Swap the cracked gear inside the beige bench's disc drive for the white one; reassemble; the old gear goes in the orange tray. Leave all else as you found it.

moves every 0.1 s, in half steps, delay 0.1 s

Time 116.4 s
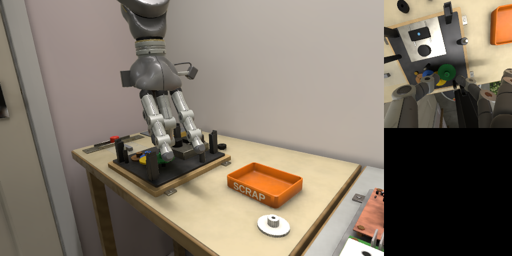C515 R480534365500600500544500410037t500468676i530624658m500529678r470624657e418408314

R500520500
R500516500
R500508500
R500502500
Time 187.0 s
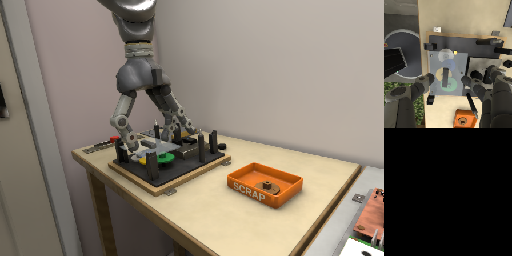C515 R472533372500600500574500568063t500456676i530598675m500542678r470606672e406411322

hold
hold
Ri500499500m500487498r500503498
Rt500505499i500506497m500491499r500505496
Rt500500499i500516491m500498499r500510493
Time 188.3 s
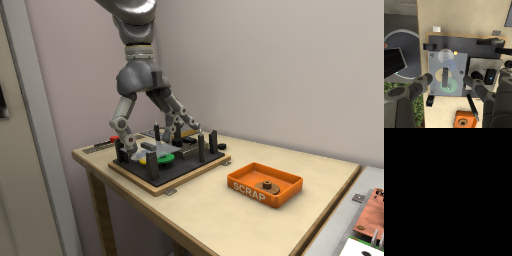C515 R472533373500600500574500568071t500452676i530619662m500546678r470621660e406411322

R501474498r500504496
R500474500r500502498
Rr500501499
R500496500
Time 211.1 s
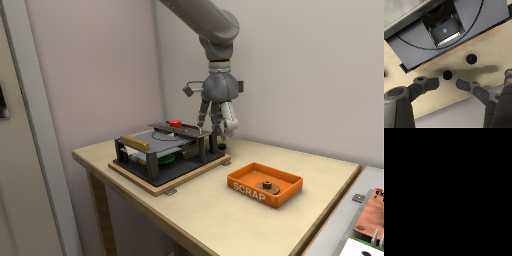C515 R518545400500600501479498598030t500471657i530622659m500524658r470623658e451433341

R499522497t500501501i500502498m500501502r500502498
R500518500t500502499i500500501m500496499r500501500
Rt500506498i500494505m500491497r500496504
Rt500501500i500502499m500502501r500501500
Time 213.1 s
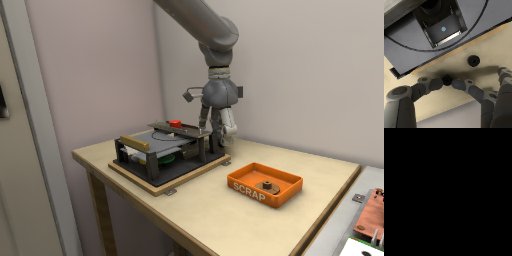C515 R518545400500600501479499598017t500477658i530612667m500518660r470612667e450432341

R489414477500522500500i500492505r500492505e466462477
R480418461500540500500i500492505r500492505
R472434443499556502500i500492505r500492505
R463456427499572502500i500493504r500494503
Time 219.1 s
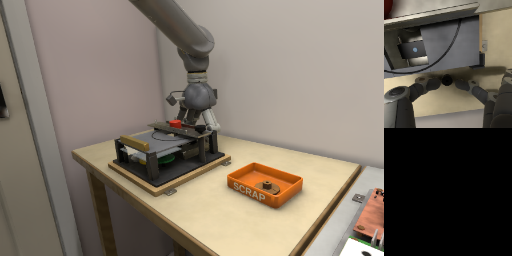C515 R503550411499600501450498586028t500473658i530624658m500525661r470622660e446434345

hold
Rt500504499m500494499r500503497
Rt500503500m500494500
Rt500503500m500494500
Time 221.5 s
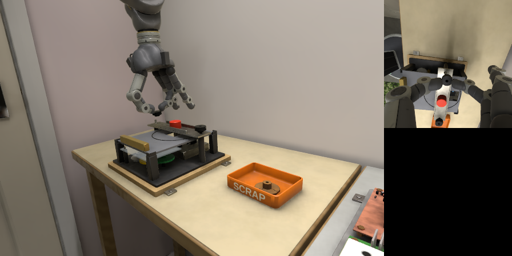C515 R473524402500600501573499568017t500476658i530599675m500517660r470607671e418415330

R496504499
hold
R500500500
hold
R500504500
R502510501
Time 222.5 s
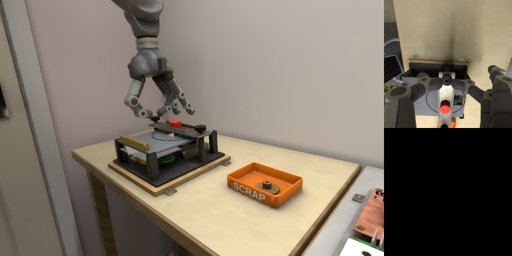C515 R472527403500600500574500567017t500477658i530599675m500517661r470607671e418416332

hold
Rt500504498m500494497
Rt500501500m500499500r500501500
Rt500499500m500501500
Rt500497500m500503500
Rt500496500m500504500r500501500
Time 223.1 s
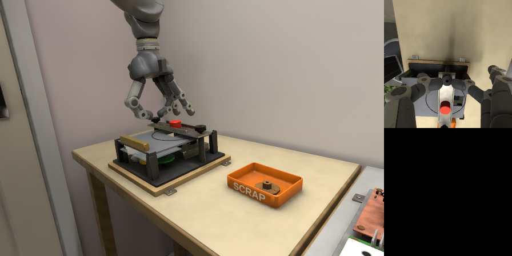C515 R472527403500600500574500567018t500477658i530599675m500518661r470607671e418416332

Rt500498500i500506497m500505500r500504498
Ri500514491r500510493
Rt500501500i500518488r500512491
R500496500i500516489r500511491
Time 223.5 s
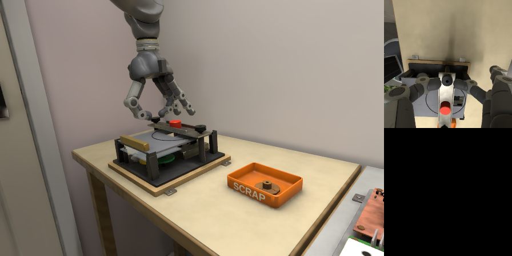C515 R472527403500600500574500567025t500474658i530607670m500522661r470613667e418416332

R500484500i500512490r500506495
R500472500i500508493r500505496
R500468500
R500472500r500505496
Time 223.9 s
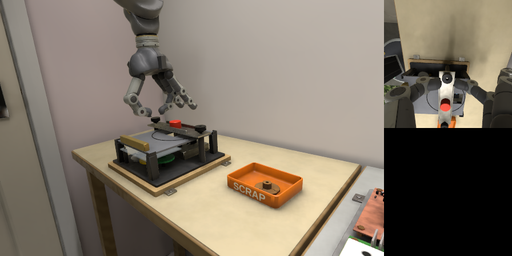C515 R472523403500600500574500567025t500475658i530619662m500523661r470621661e418415330

R501486498r500503497
R500496500i500505496
Rr500502498
Ri500505496r500504496
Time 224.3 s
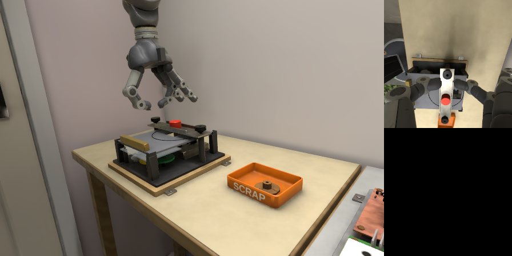C515 R472520403500600500574500567025t500475658i530622660m500523661r470622660e418414329

Rt500499501i500502498
Rt500490510m500511509
Rt500468520m500534518
Rt500450519i500502498m500554518
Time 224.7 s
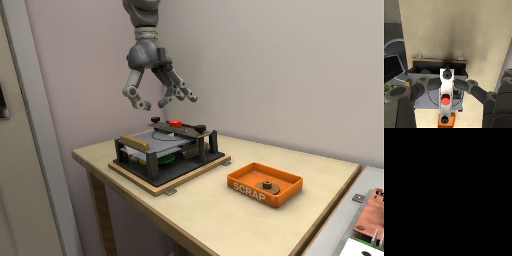C515 R472520403500600500574500567034t500470663i530623659m500528666r470622659e418414329

Rt500446510m500551509
Rt500458500
Rm500519497
Rt500489497m500509498
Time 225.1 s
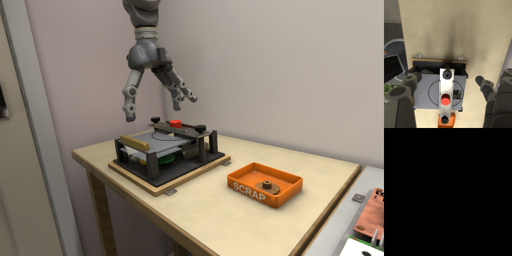C515 R472520403500600500574500567146t500414678i530623659m500583680r470622659e418414329

hold
R500498500500494500500t500504499i500502498m500494499r500503497
R498494499500478500500t500511500m500488500
R499492497500458500500t500511500m500488500
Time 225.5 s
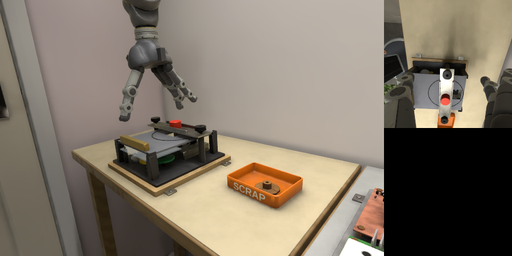C515 R472520403500600500571500570151t500411677i530622659m500586678r470622660e418414329

R501492498500430500500t500510499m500489500r500503497
R500494500500410500500t500508499m500489500
R498496499500402500500t500507500m500489500
R499498497500400500500t500507500m500489500
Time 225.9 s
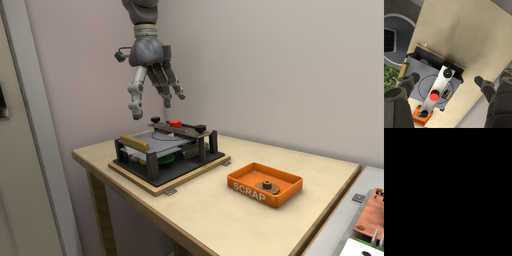C515 R472519402500600500522500598124t500423676i530622660m500571678r470621660e421413326

R499500497500400500500t500507500m500489500
R500500500500400500500t500508500m500489500
R498500499500400500500t500508500m500488500e508500496
R498500499500400500500t500508500m500488500
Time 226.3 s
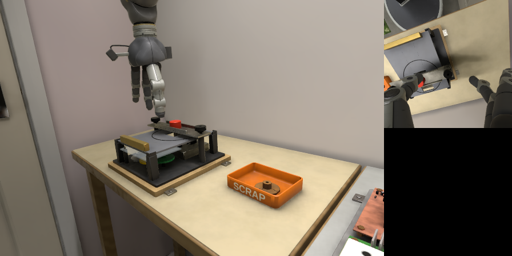C515 R472518402500600500447500585104t500431676i530622660m500558678r470621661e423413324

R498500499500400500500t500509500m500488500
R501500498500402500500t500509500m500488500
R498500499498402499500t500509500m500488500
R498500499498408499500t500510500m500488500
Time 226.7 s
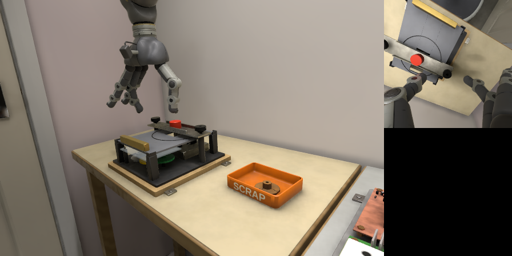C515 R472518402500600500403500523081t500440676i530622660m500544678r470621661e426412322

R498500499500430500500t500510500m500488500
R500500500500456500500t500509500m500487500
R500500500500480500500t500511500m500487500
Rt500511500m500487500
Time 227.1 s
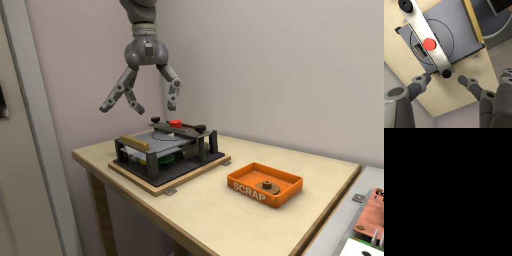C515 R471518402500600500403500476056t500450676i530622660m500529678r470621661e427412321

Rt500512500m500494500
Rt500513499m500495499
Rt500513499
R500502500t500513500m500498500
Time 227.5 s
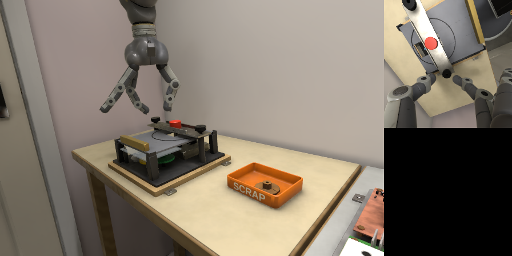C515 R471519402500600500403500476034t500463676i530622660m500520678r470621661e427412321

R500508500t500512500
R498514499t500502500m500499500
R500514500t500503499i500501499m500494498r500503498
R500510500t500505500i500503497m500499500r500504496
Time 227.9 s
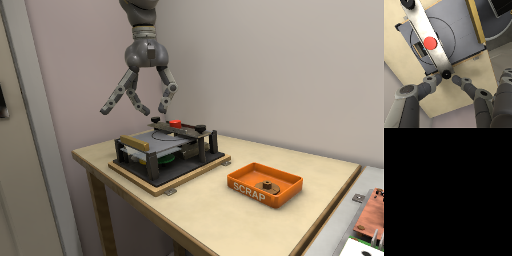C515 R471521402500600500403500476022t500473676i530622660m500519678r470621661e427413322

R500508500t500504499i500502498m500496499r500503497
R500508500t500506498i500500499m500494498r500498502
Rt500501500i500504496m500502500r500501499
Rt500502500i500504497m500499500r500499500
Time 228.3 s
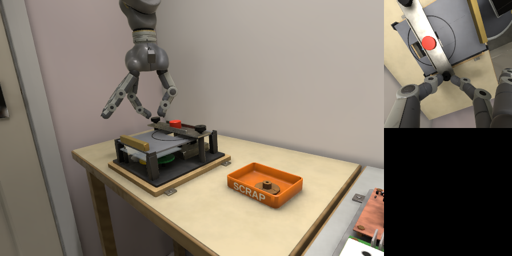C515 R471523402500600500403500476012t500478675i530619662m500513676r470623659e428413323

Rt500500501i500506494m500505502r500502498
Ri500505496m500501500r500503497
Rt500501501m500500501
R500498500500502500500t500504500m500496500
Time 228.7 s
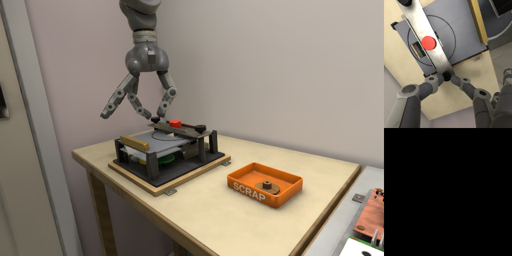C515 R471523402500600500403500476015t500478676i530624658m500516677r470621661e428413323

R500498500500504500500t500505500m500497501
R500500500500508500500t500505500m500496500
R500500500500516500500t500505500m500496500
R500500500500530500500t500505500m500495500
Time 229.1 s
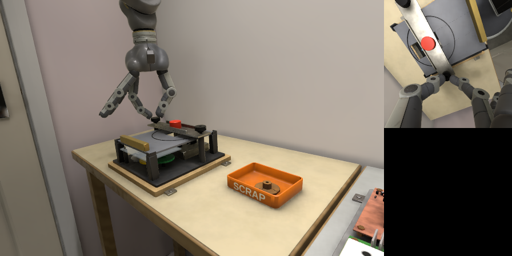C515 R471522402500600500402500482007t500483676i530625657m500513678r470620661e427413323

R500500500500552500500t500505500m500495500
R501502503500578500500t500505500m500500499
R501502503500594500500t500502499m500496498e484502513
R501502503500598500500t500504498i500496504m500491496r500501499
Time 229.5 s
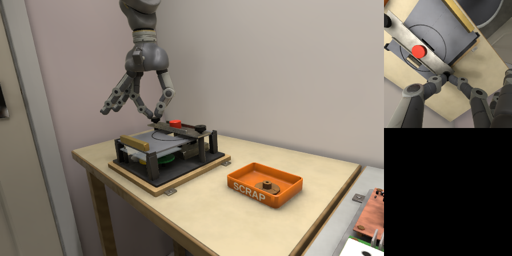C515 R471522402500600500404500529003t500486676i530625657m500512679r470620661e425413324

R499502502500600500500t500504497i500493506r500496503
R502502501500600500500i500493506m500490496r500494505
R504502501500600500500i500492506r500494505
R504502500500600500500t500505498i500492506r500496503
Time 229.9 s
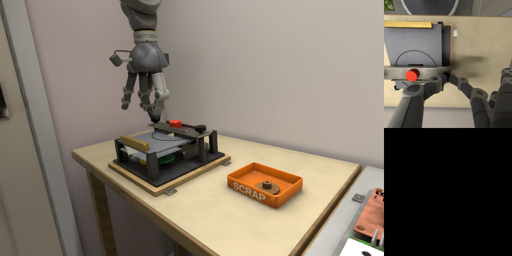C515 R471522403500600500452500587003t500485676i530618663m500512678r470614666e423414327

R503502499500600500500i500492506
R503502499501602498500i500492505r500498502
R503502497501604498500i500493505r500498501e478504513
R503502497500604500500
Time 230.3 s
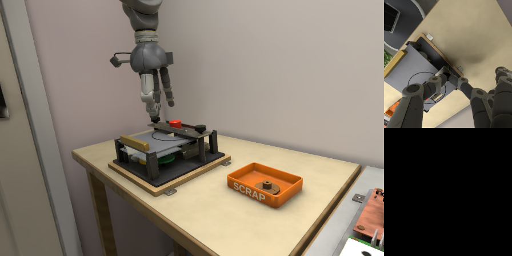C515 R472522403500600500528500596003t500485676i530609669m500512678r470610669e419414329

R503502497500604500500i500495503
R501502496498604499500i500499500
R502502494498604499500
R500502494500604500500i500499500
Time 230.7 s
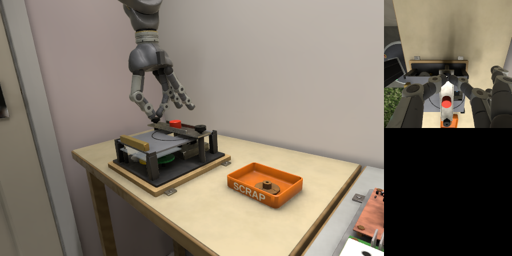C515 R473522403500600499589500546003t500486676i530604672m500512678r470604672e415415332

R500502494500606500500i500496502
R500502496500606500500e470510517
R498502495498606499500i500495502
R498502495498606499500
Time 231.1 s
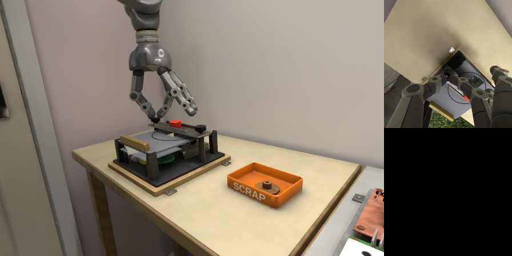C515 R473522402500600500594500467003t500485676i530601673m500512678r470604673e410417335

R497502497500608500500i500496501
R495502496501610498500
R494502498499610497500
R494502498498612499500e455526535
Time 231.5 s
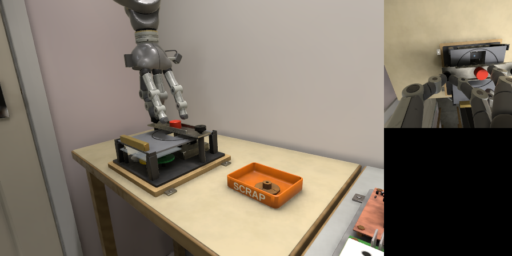C515 R472522401501600500538499408003t500485676i530597675m500511678r470604673e402420339

R496502499500614500500
R497502501500616500500
R497502501500600500500
R499502502501556498500
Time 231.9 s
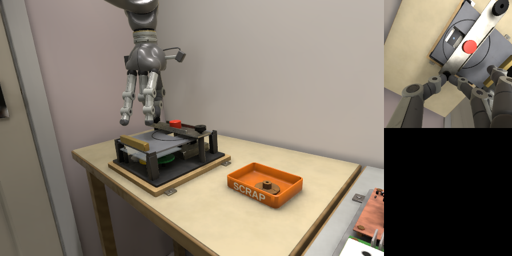C515 R472522401500600500454500411003t500485676i530597675m500511678r470604673e393427347

hold
hold
R500502500497494501500r500504498
R500502500497488501500t500504498i500505498m500493497
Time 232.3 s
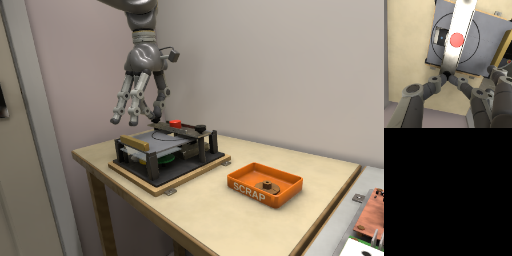C515 R471522401501600500441500419003t500485676i530597675m500511678r470604673e392428348

R503502499500474500500t500501499i500512494m500499499r500513491
R503502499500454500500t500497500i500520488m500504500r500517487
R503502499499422502500t500496500i500517489m500505500
R503500499499396502500i500514490m500506500r500509492
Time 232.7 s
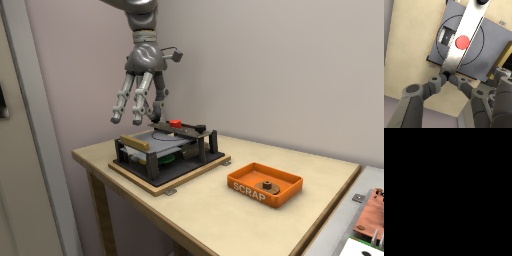C515 R472523401501600499465499406004t500485675i530611667m500512678r470618663e396425345

R503500499499386502500t500496501i500510493m500503500r500505496
R502500501499384502500t500496501i500507495
R503500503500386500500i500504497r500503497
R501500503500390500500
